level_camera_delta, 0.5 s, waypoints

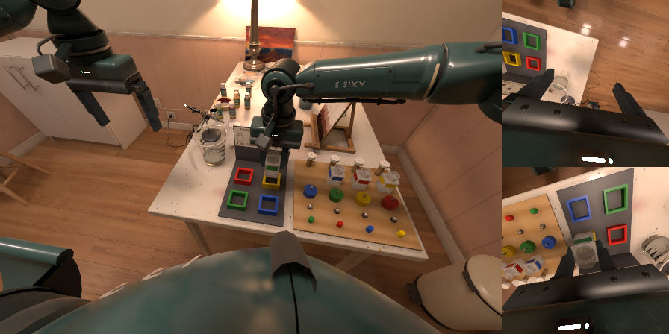R 57 351 335, 1 100 0, -98 1 18, 37. L -252 221 327, 0 100 0, -99 0 16, 110. Base. Camera 492, 0 74 67, 100 0 0

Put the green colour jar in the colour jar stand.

R412541467500500501495 L500500500 B500500500
